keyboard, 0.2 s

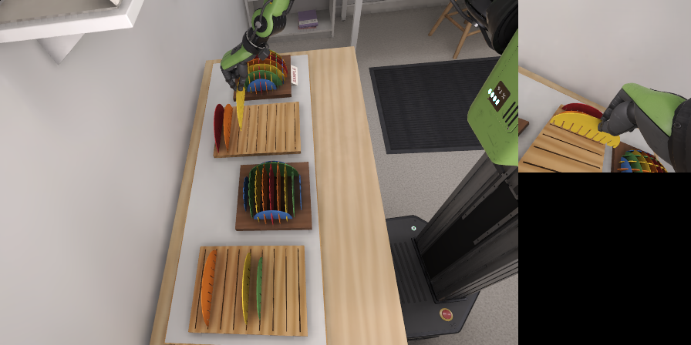R -159 639 706, -6 100 -6, -99 -5 16, 0, tips 15 42 125, 16 54 126, 7 44 67, -11 41 60. Base. Camera 843, -13 84 53, 99 15 0

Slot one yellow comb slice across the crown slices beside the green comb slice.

> ring 0 1 -1
